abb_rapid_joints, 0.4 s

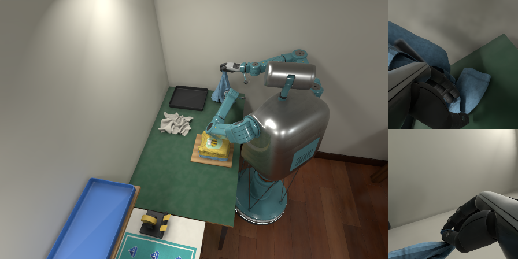R joints 104 40 -96 115 6 -41 57, 614 -37 293, 79 14 -60, 33 73 60, 0, tips 18 43 123, 23 56 126, 5 53 124. L joints 53 6 -58 92 13 -77 41, 541 -45 33, 6 -2 -100, -93 36 -7, 30, tips 15 -24 125, 21 -69 125, 4 -69 125. Torso joints 246. Base. Camera -353 736 1195, 55 -29 -78, -52 -85 -5
T_ROB_R: MoveAbsJ [104.1,39.5,-96.2,114.7,6.1,-41.3,57.0], vmax, fine, tool0;
T_ROB_R: g_MoveTo 0.0;
T_ROB_R: Set_thumb [17.9,43.1,122.8];
T_ROB_R: Set_index [22.7,56.5,125.5];
T_ROB_R: Set_middle [5.2,53.2,123.9];
T_ROB_L: MoveAbsJ [52.9,5.6,-58.1,92.0,13.4,-77.5,40.6], vmax, fine, tool0;
T_ROB_L: g_MoveTo 30.2;
T_ROB_L: Set_thumb [15.1,-24.2,124.7];
T_ROB_L: Set_index [20.9,-69.5,125.0];
T_ROB_L: Set_middle [4.4,-69.3,125.0];
Set_torso [246.3];
Set_base [0.0,0.0,0.0];

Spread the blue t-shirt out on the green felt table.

T_ROB_R: Set_thumb [19.6,72.3,106.6];
T_ROB_R: Set_index [19.2,33.3,114.2];
T_ROB_R: Set_middle [5.1,44.0,119.1];
T_ROB_L: MoveAbsJ [53.4,5.7,-58.6,89.0,17.0,-72.5,35.5], vmax, fine, tool0;
T_ROB_L: g_MoveTo 30.3;
T_ROB_L: Set_thumb [15.1,-24.8,124.6];
T_ROB_L: Set_index [21.8,-69.4,125.4];
T_ROB_L: Set_middle [3.6,-68.7,125.3];
Set_base [-0.1,-0.1,0.0];
